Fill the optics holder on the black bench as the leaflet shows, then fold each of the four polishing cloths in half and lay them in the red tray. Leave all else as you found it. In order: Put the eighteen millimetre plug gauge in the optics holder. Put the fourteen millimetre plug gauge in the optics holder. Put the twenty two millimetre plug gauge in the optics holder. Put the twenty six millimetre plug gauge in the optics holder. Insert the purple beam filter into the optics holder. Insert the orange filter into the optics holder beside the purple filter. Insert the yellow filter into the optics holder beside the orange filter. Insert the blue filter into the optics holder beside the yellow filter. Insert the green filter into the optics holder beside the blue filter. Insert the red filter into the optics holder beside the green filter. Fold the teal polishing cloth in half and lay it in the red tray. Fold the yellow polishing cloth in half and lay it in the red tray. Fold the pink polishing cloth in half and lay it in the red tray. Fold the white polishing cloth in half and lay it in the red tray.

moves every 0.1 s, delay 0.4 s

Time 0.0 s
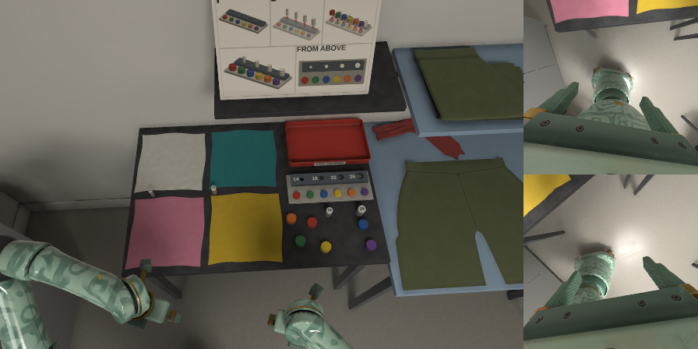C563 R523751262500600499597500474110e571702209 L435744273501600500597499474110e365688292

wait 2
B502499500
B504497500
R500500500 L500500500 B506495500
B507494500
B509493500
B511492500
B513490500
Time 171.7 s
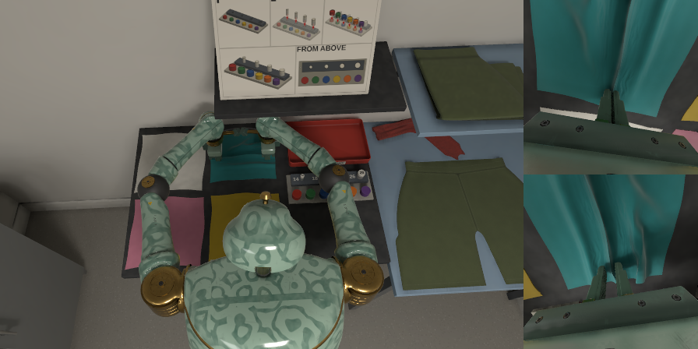C563 R506801419500600500494500600017e556744367 L459802418500600498506498400002e421744358

hold
hold
R500499500500500500493
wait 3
R499500499500500500490
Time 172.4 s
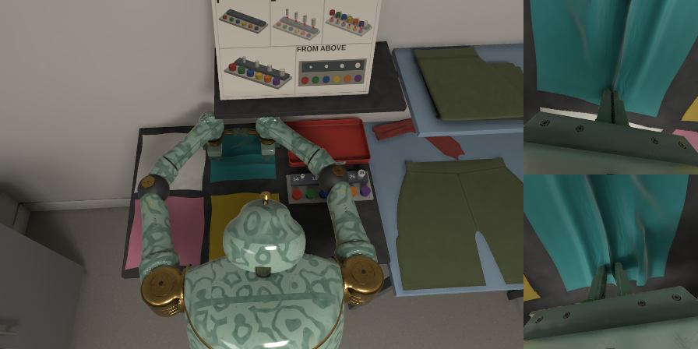C563 R506802419500600500494500600017e556745367 L459802418500600498506498400002e421744358

hold
hold
hold
hold
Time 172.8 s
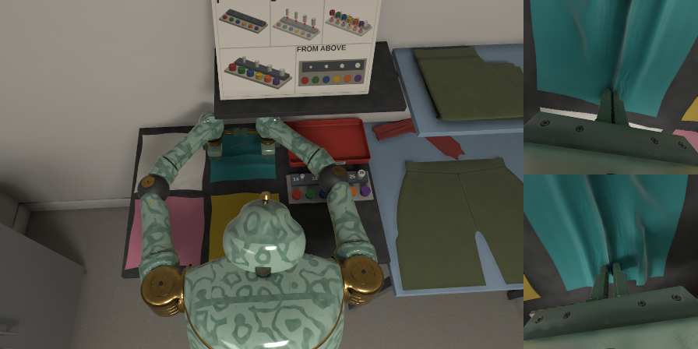C563 R506802419500600500494500600002e556745367 L459802418500600498506498400002e421744358

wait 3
R500495500502500500500 L500495500502500500500
R500489500504500500500 L500488500504500500500
R500482500506500500500 L500480500507500500500
R500478500509500501500 L500477500509500500500
R500478501512500501500e521488502 L500477500512500501500
R501480500514500501500 L500480500515500501500
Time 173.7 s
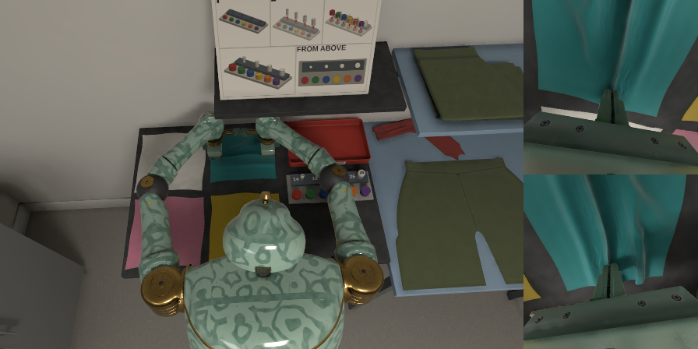C563 R506801420500600502494498600002e557745367 L458801418500600500506500400002e420744358

R500483500515500501500 L500482500516500501500
R500484499516500501500 L500483499516500500500
R500484499516500501500 L500484499516500501500
R500483499516500501500 L500484499516500501500
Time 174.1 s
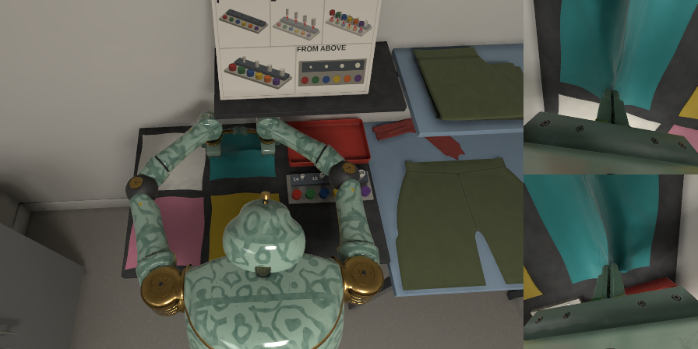C563 R506793420499599516494484599002e564741368 L458792419499599514506515401002e414741356

R500482500516500501500 L501482499516500500500
R500482501516500500500 L500481500516500500500
R500481501516500500500 L500481501516500501500
R499480501516500501500 L500480501516500501500
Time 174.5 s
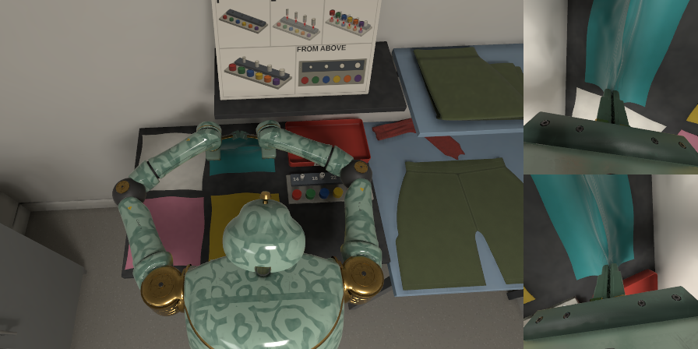C563 R506786420497592538495462592002e572739368 L458785419497593537506537407002e406739352

R500478501516500501500 L500479501517500501500e491497494
R500478501516500501500 L500479501517500501500
R500478502516500501500 L500478502516500501500
R500478503516500501500 L500478503516500501500
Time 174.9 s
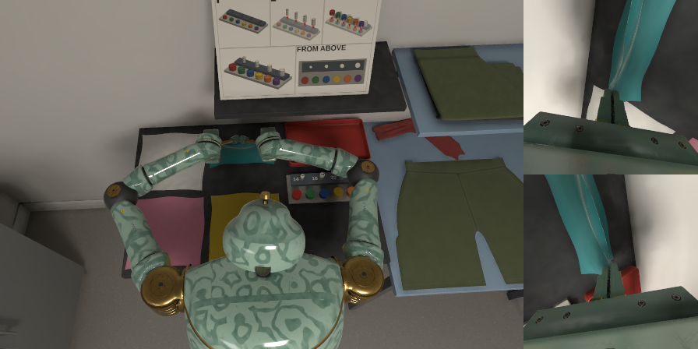C563 R505778420497581558495441581002e577737367 L458778419497582558505558419002e400739349

R500478504515500500500 L500478504515500501500
R500480504514500500500 L500480504513500500500
R500484503510500500500 L499484503510500500500
R500489502506500501500 L500490502507500501500
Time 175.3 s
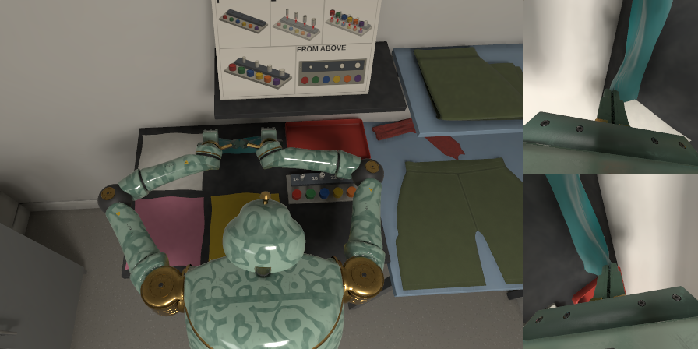C563 R505769421495565575497424565002e579735367 L458768420496566575504575434002e397738347

R500494501503500500500 L500495501
R500498500502500500500 L500498500501500500500
hold
hold
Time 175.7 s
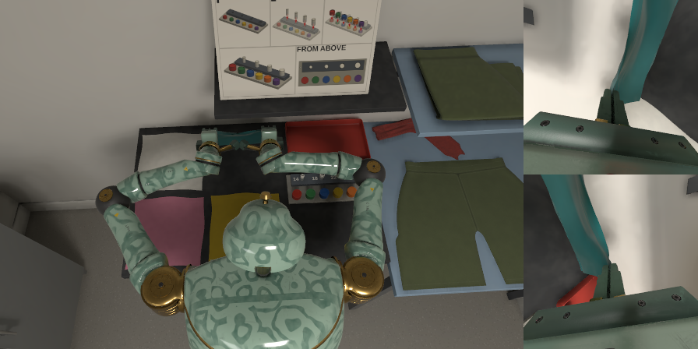C563 R505762423495552585497414552002e580735367 L458761422495552585503585448002e395739346

hold
hold
hold
hold
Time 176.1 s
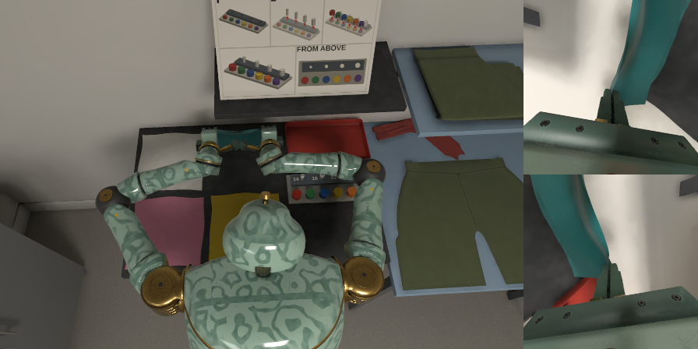C563 R505761423495550587497413550002e580735367 L458760422495550586503586450002e395739346

hold
hold
hold
hold
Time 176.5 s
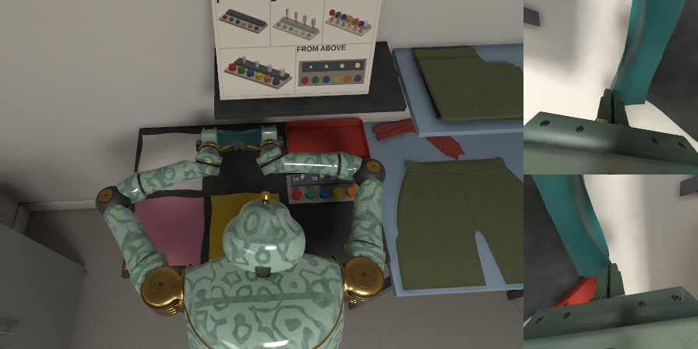C563 R505761423495550587497413550002e580735367 L458760422495551586503586450002e395739346

hold
hold
hold
hold
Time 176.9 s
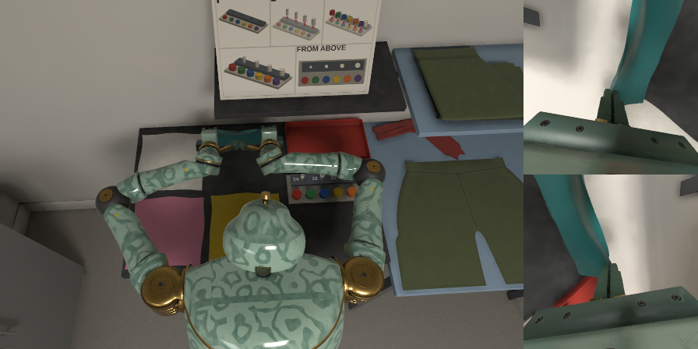C563 R505761423495550587497413550002e580735367 L458760422495551586503586450002e395739346

hold
hold
hold
hold
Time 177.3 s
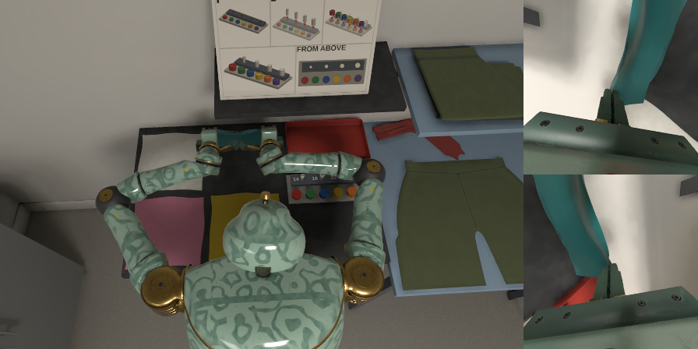C563 R505761423495550587497413550002e580735367 L458760422495551586503586450002e395739346

hold
hold
B500499500
B500490500
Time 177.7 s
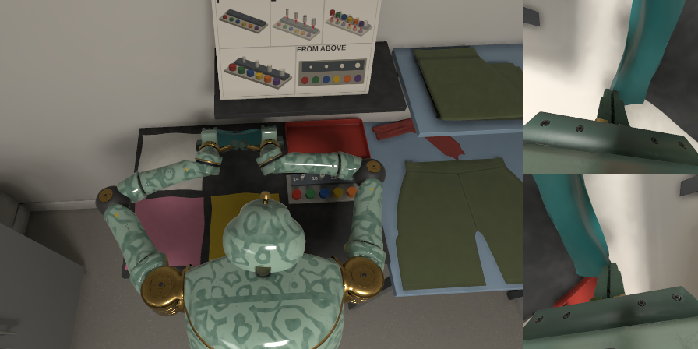C563 R505761423495550587497413550002e580735367 L458760422495551586503586450002e395739346

B500475500
B500459500
B500448500
B500444500
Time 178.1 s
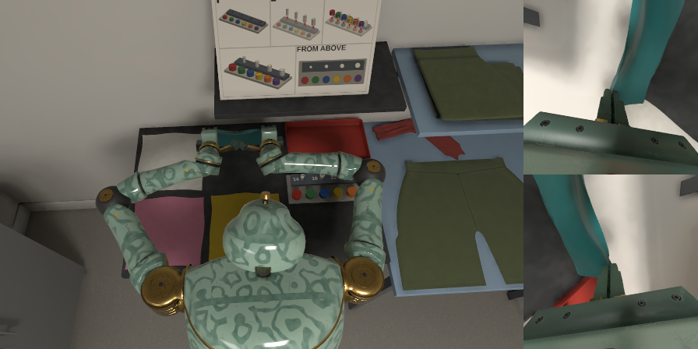C563 R505761423495550587497413550002e581735367 L458760422495551586503586450002e395739346

B500446500
B500455500
B500469500
B500485500
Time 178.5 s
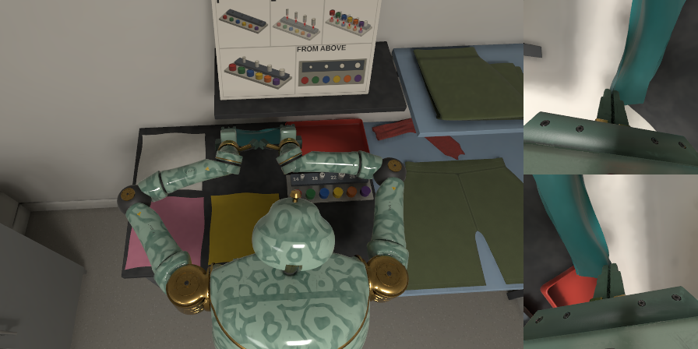C563 R524761424495550587497413550002e595735367 L476760423495551586503586450002e410739346

hold
hold
hold
hold
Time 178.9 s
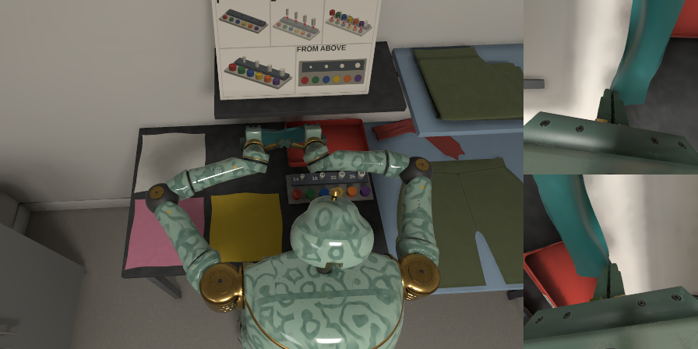C563 R541761425495550587498413550002e615735368 L494760424495551586503586450002e429739348

hold
hold
hold
hold
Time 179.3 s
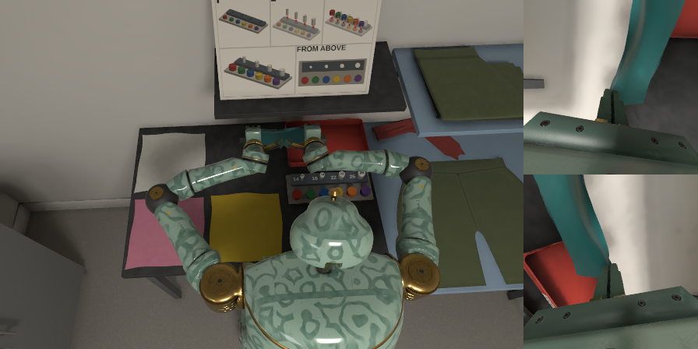C563 R540761425495550587497413550002e615735369 L493760424495550586503586450002e430739347

hold
hold
hold
R501499500 L501499499
R505499501 L505499500
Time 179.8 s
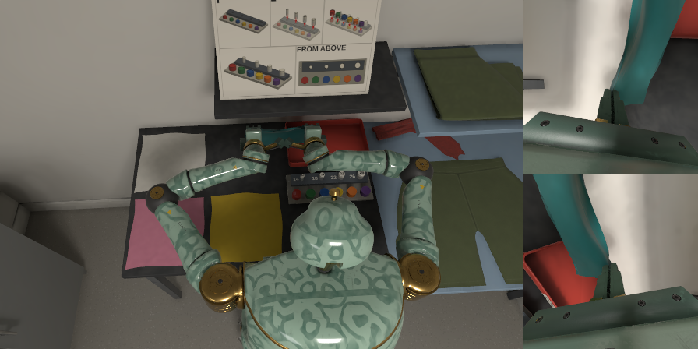C563 R540761425495550587497413550002e615735369 L493760424495551586503586450002e430739348

R510498502 L510498502
R518497504 L517497505
R524496506 L524496507
R528496508 L528496508
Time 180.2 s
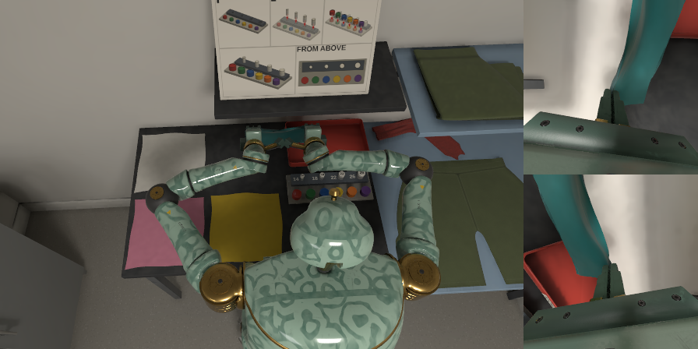C563 R540761425495550587497413550002e615735369 L493760424495551586503586450002e430739348

R528496509 L528497509
R528497510 L527497510501500500500
R528498511 L527497510
R529498511 L528498511
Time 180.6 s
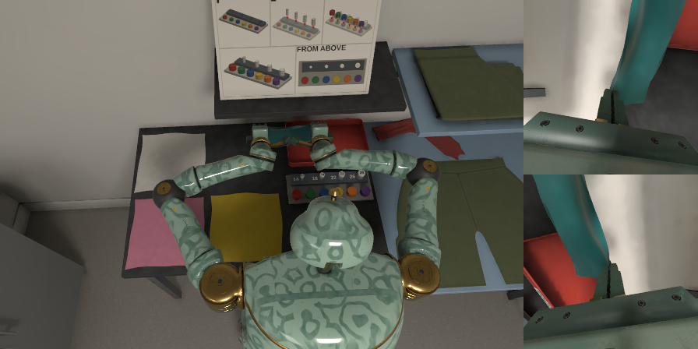C563 R547761427495550587497413550002e622735367 L500760426495551586503586449002e436739352

R529499512 L528499512
R530499513499500500500e519496489 L529499513e530496510
R531500515 L531499514499500500500
R532499515499500500500 L533499515
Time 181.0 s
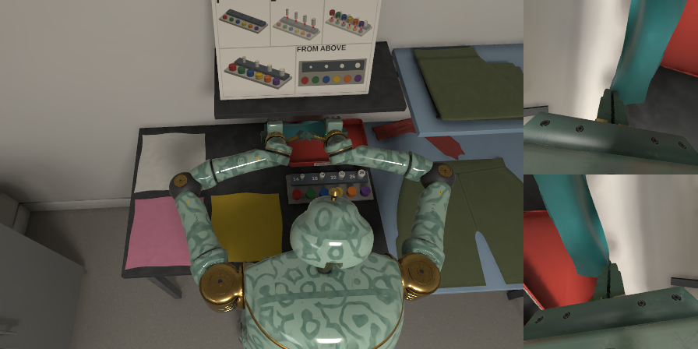C563 R559760432495550586497413550002e631735363 L511759431495550586503586450002e447739357

R533500516 L532501516
R530500517499500499500 L529501516500501499500
R525501517 L525501516499501499500
R518501516499500500500 L518501516
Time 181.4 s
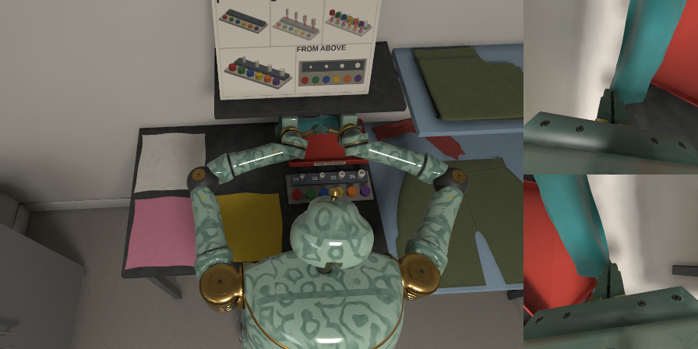C563 R569759437495551586497414550002e639734359 L522759436494550586503586450002e460738362

R512503515 L511502515499500500500
R505508513497500500500 L505509513498500500500
R501514511496500500500 L501515511496500500500
R499515507497500500500 L499515508496500500500
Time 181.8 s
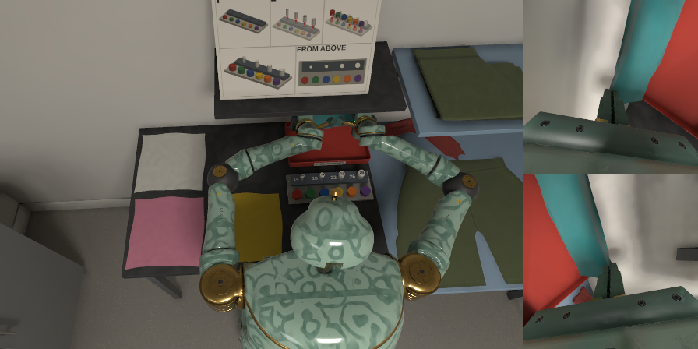C563 R583760445495552585496415552002e645734355 L536759444495552585503585448002e475737363

R500512504498500500500 L499511505
R500505501 L500505501
hold
hold
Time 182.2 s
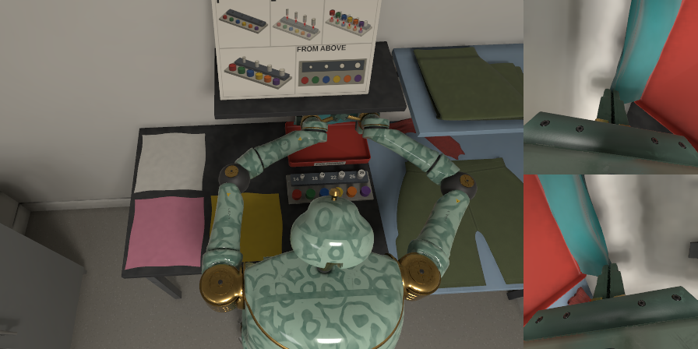C563 R586764451495556583497417555002e643735356 L539763450495555583503583445002e482738363

hold
hold
hold
hold
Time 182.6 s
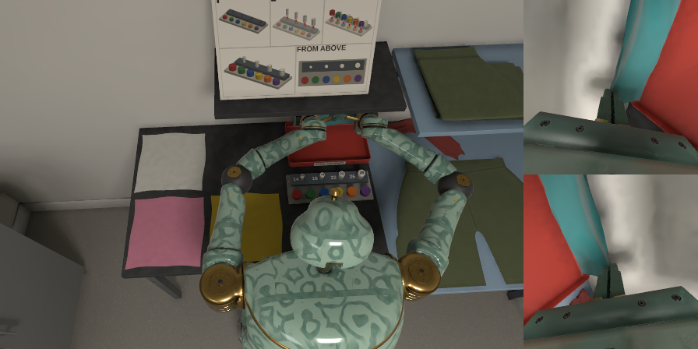C563 R586767452495557582497418557002e642736357 L539766451495557582503582443002e483739363

hold
hold
hold
hold
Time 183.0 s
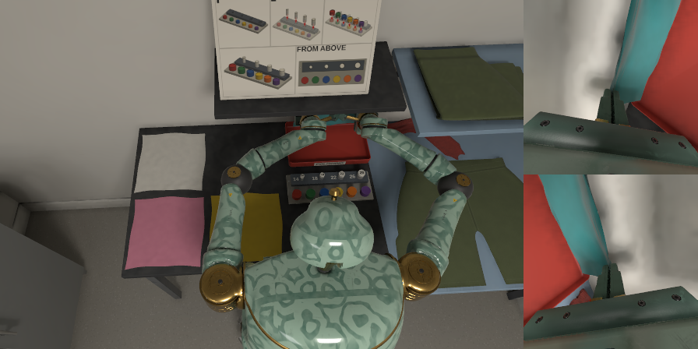C563 R586767452495557582497418557002e642736357 L539766451495557582503582443002e483739363

hold
hold
R500502499499501499500 L500503499498500500500
R500506499497501499500 L500506499497500500500
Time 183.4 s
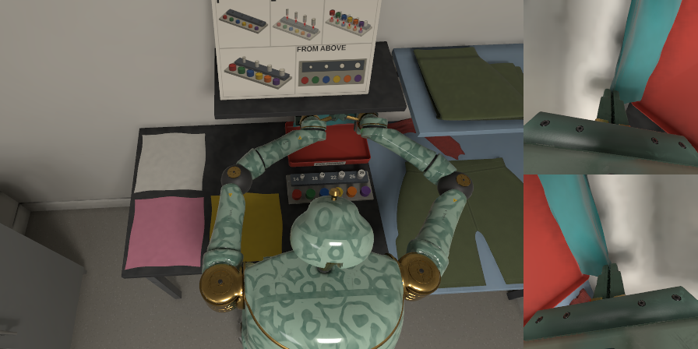C563 R586767452495557582497418557002e642736357 L539766451495557582503582443002e483739363

R500510499496500500500 L501510498496500499500
R501512497495500500500 L501512497495501499500
R501512492494500500500 L501512492494501500500
R501511487494500499500e503496498 L500511487494500500500e496500500
R501510485494500499500 L500510485494500500500
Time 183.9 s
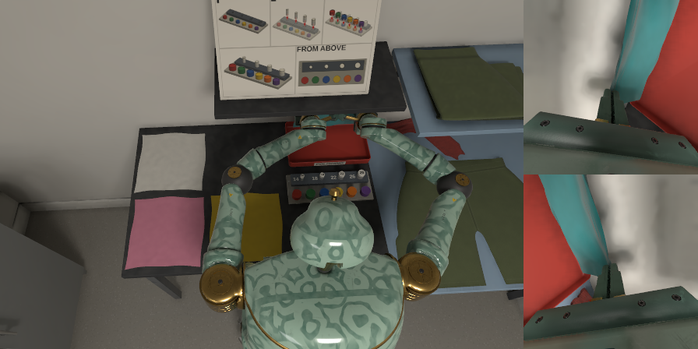C563 R586768452496559581497419559002e641736357 L539768451495559581503581441002e484739363

R500510486494500500500 L500510486494500500500
R500512487493500500500 L500512487493500499500
R501512487493500500500 L501512487493500499500
R501512487493500500500 L501511487493500500500
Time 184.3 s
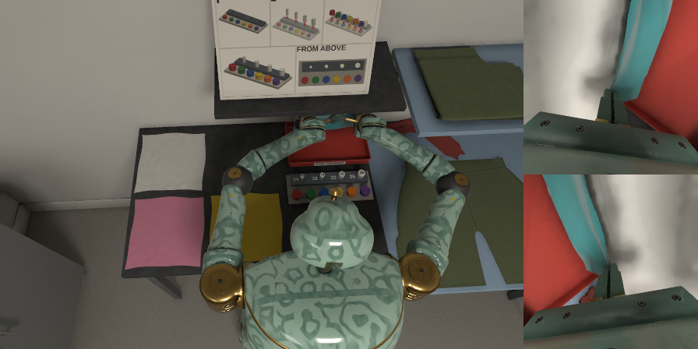C563 R587774449496565576496424565002e642736357 L539773448496565576504576435002e483740363

R501512487493500499500 L501512487494500500500
R500512487493500499500 L501512487493500500500
R500512487493500499500 L500512487493500500500
R501513487493500500500 L500511487492500500500
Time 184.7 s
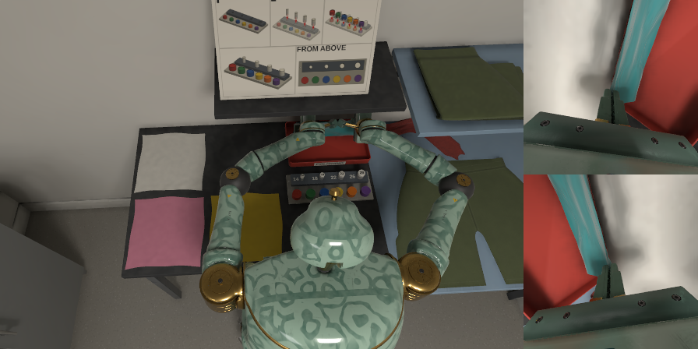C563 R587779444496572570496430572002e643736356 L539778443497572569504570428002e482742363

R501513487492500500500 L500512487492500500500
R501513487492500500500 L501513487492500499500
R500512487492500499500 L501513487492500499500
R501512487492500499500 L500512487492500500500
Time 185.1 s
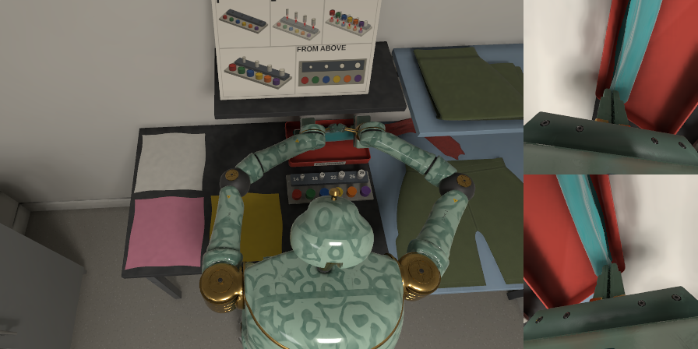C563 R587784439497578562495438578002e643737356 L540783437497578562504562422002e481744363

R500512487492500500500 L500512487492500500500
R501513487491500500500 L501513487491500500500
R501513487491500499500 L501513487491500500500
R500512488491500499500 L500511488491500500500
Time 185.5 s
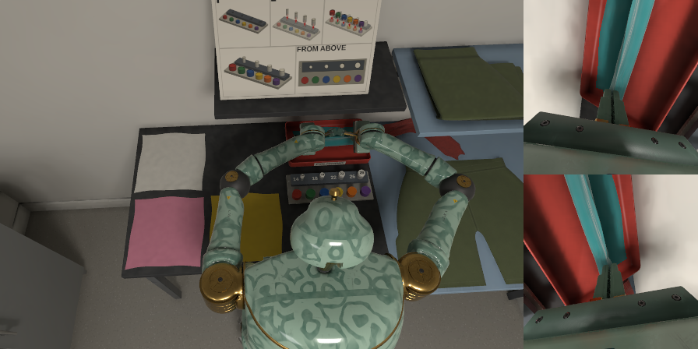C563 R588789434497584554495446584002e643737356 L540788433498584554505554416002e481746362

R500510489492500499500 L500510489492500499500
R500507492494500500500 L500507492494500499500
R500505495496500500500 L500505495
R500502497 L500502497
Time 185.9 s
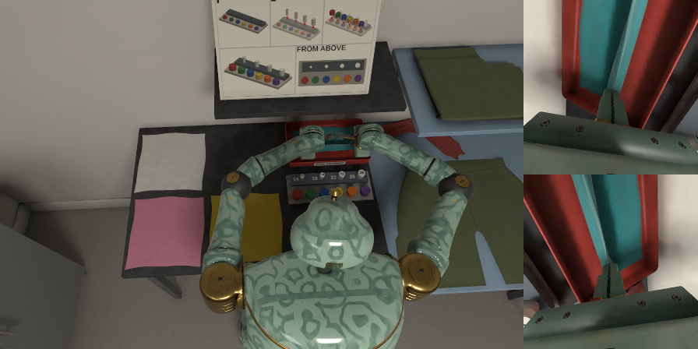C563 R588794429498590544495456590002e643738356 L540794428498590543505543410002e483748362

L500500498499500500500
hold
L500499500
hold
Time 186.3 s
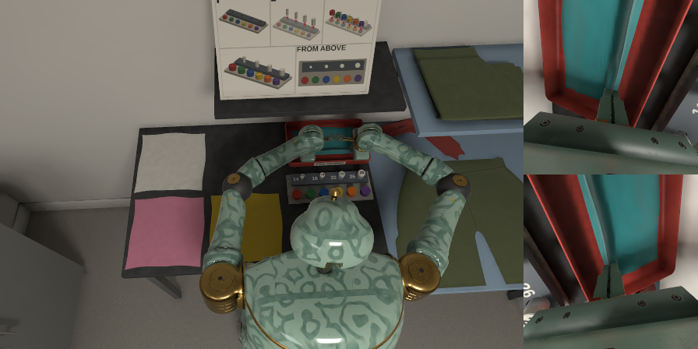C563 R588799425498594534494466594002e642738357 L540798424499594534505534406002e483749362

hold
R500499498 L500499498
R500499497 L500498497
R500498495501500500500 L499498495501499501500
